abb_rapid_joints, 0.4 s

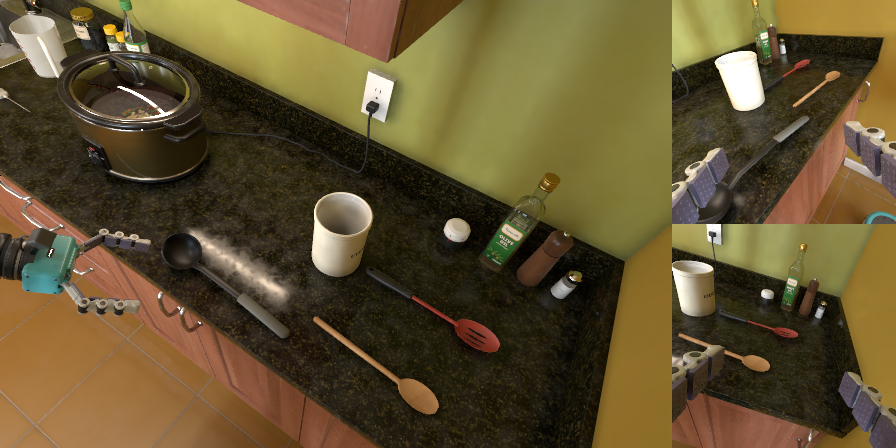R joints 56 -7 146 65 65 100, 400 -352 242, 92 10 -38, 12 -99 2, 116. L joints 41 22 162 68 91 95, 433 218 178, 61 -70 -38, -73 -68 9, 116. Torso joints 222. Camera 275 -199 793, 57 27 -77, 54 -84 10
T_ROB_R: MoveAbsJ [56.1,-7.1,145.6,65.3,64.7,99.7], vmax, fine, tool0;
T_ROB_R: g_MoveTo 116.0;
T_ROB_L: MoveAbsJ [41.5,21.8,162.4,67.9,90.6,95.5], vmax, fine, tool0;
T_ROB_L: g_MoveTo 116.0;
Set_torso [222.0];

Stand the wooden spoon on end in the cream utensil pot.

T_ROB_R: MoveAbsJ [56.1,-6.7,146.0,65.3,64.6,99.8], vmax, fine, tool0;
T_ROB_L: MoveAbsJ [38.1,22.3,162.2,66.4,89.1,95.0], vmax, fine, tool0;
T_ROB_L: g_MoveTo 107.0;
